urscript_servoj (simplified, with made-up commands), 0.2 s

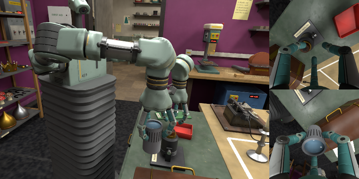R joints 113 28 -117 69 -96 101 -135, 606 -229 257, 0 1 -100, 75 -66 0, 51, tips 0 -33 146, 29 16 146, -29 17 146. L joints 89 7 -82 63 -135 120 118, 592 22 185, -1 0 -100, -22 97 0, 52, tips 0 34 147, 30 -17 147, -30 -17 147. Torso joints 429. Base. Camera 792 -657 566, -49 80 -35, 85 53 4
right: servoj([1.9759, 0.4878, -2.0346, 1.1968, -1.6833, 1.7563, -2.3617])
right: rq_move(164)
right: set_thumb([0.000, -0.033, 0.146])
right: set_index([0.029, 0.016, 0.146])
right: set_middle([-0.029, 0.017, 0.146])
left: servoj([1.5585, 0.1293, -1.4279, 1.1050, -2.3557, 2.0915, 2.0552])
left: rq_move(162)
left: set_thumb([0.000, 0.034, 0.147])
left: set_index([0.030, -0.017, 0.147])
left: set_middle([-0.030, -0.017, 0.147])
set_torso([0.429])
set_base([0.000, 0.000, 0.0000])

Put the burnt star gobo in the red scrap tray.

right: servoj([2.0010, 0.5656, -2.0770, 1.1428, -1.6887, 1.7911, -2.4959])
right: rq_move(191)
right: set_thumb([0.000, -0.010, 0.136])
right: set_index([-0.002, 0.000, 0.130])
right: set_middle([0.002, 0.001, 0.130])
left: servoj([1.5582, 0.0268, -1.4299, 0.9905, -2.3579, 2.0682, 2.0553])
left: rq_move(161)
set_base([0.000, 0.000, -0.0001])
